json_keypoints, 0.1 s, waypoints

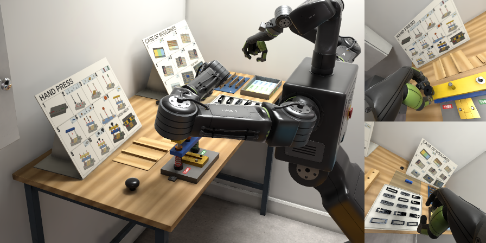R 344 -423 233, 0 1 -100, 94 -34 0, 15, tips 17 26 106, 17 68 108, 7 44 74, -10 40 66, -21 39 60. L 405 139 169, 2 0 -100, -96 -26 -2, 22, tips 15 -26 124, 24 -64 125, 6 -62 126, -10 -43 56, -22 -42 51. Base. Camera -162 1338 828, 38 -82 -43, -90 -43 2
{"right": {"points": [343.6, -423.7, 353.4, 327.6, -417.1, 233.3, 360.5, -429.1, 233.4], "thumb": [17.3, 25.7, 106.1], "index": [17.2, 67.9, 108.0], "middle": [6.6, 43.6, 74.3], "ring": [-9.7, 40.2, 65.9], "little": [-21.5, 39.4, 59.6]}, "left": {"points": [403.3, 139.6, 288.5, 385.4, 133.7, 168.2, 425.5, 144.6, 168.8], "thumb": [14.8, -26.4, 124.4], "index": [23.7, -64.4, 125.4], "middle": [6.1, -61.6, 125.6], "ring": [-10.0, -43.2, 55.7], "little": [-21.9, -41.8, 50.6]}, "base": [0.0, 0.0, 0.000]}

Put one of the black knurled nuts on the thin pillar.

{"right": {"points": [344.7, -423.3, 353.0, 328.7, -417.3, 233.0, 361.3, -429.0, 233.0], "thumb": [17.4, 25.4, 107.5], "index": [17.3, 67.7, 108.0], "middle": [6.7, 43.6, 74.0], "ring": [-9.7, 40.2, 66.0], "little": [-21.3, 39.2, 59.7]}, "left": {"points": [404.0, 138.5, 285.0, 392.6, 134.5, 164.8, 419.0, 141.6, 165.1], "thumb": [16.5, -43.6, 119.2], "index": [23.0, -55.8, 122.4], "middle": [5.7, -54.3, 122.7], "ring": [-10.2, -43.4, 55.5], "little": [-20.8, -40.0, 52.0]}, "base": [0.0, -0.2, 0.000]}
